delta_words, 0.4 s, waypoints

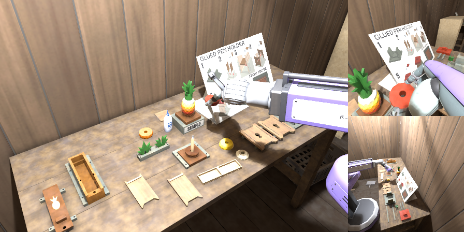R 146 580 845, -49 78 40, 62 -1 78, 27, tips 15 13 122, 16 77 123, 7 33 70, -8 29 64, -17 31 56. Base. Camera 756, 0 62 79, 100 1 0

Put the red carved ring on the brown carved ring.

R left 44 down 36 near 158 tipnear 1 cw 1 close 15t501523495i502476496m500500500r499500499l500500501 B500500500
